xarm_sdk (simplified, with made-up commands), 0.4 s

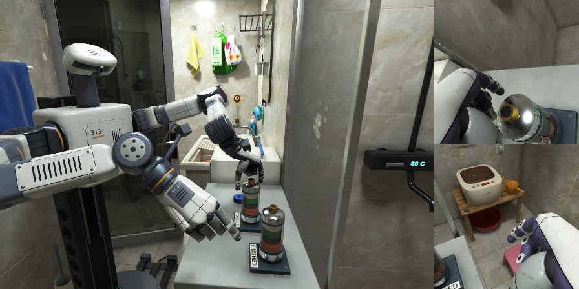R 666 -172 199, 22 53 -82, 91 -41 -2, 54, tips 15 0 125, 15 94 125, 6 44 74, -10 40 66, -22 39 59. L 625 134 152, 0 0 -100, -53 -85 0, 55, tips 15 -2 124, 14 -100 124, 6 -44 74, -10 -40 66, -21 -39 59. Base. Camera 846 -536 482, -44 86 -27, 89 45 -1
right.set_servo_cartesian([666.2, -172.2, 199.4, -178.7, -35.1, 64.9])
right.set_gripper_position(479)
right.move_thumb(15.1, -0.4, 124.5)
right.move_index(15.0, 93.6, 125.2)
right.move_middle(6.2, 43.7, 73.9)
right.move_ring(-9.9, 40.2, 66.0)
right.move_little(-21.7, 39.3, 59.1)
left.set_servo_cartesian([625.3, 133.9, 151.6, 180.0, 0.2, -32.0])
left.set_gripper_position(486)
left.move_thumb(14.7, -1.8, 124.3)
left.move_index(14.2, -99.5, 124.1)
left.move_middle(6.4, -43.9, 74.4)
left.move_ring(-10.0, -40.4, 65.8)
left.move_little(-21.5, -38.7, 59.4)
base.move(0.0, 0.0, 0.0)

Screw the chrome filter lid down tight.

right.set_servo_cartesian([663.6, -171.5, 201.7, -178.9, -35.1, 65.1])
right.move_thumb(15.3, -0.1, 124.4)
right.move_middle(6.3, 43.7, 74.0)
right.move_ring(-10.0, 40.5, 65.4)
right.move_little(-21.5, 39.3, 59.1)
left.set_servo_cartesian([635.2, 132.5, 153.3, 180.1, -0.2, -32.2])
left.set_gripper_position(457)
left.move_index(14.4, -93.0, 125.1)
left.move_ring(-10.0, -40.4, 66.0)
left.move_little(-21.2, -38.7, 59.5)
